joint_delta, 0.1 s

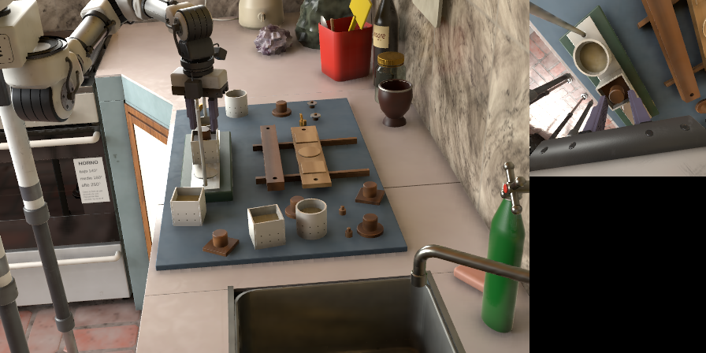R joints -75 104 73 135 -112 -92 48, 560 27 125, 0 1 -100, 94 -34 -1, 37. Torso joints 671. Base. Camera 641 -1421 767, 3 88 -48, 100 -6 -6

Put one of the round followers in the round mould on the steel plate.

R553523489455477492485509 B500500500
